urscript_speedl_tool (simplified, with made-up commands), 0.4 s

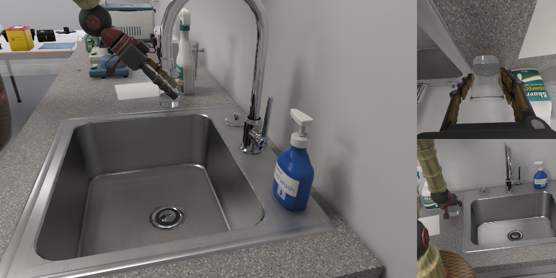R -111 305 867, 68 72 14, -20 0 98, 68. Camera 524, 1 48 88, 100 -2 0

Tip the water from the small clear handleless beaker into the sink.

speedl(in_tool([-0.004, 0.000, -0.003, 0.00, 0.00, 0.00]), a=5)
rq_move(132)
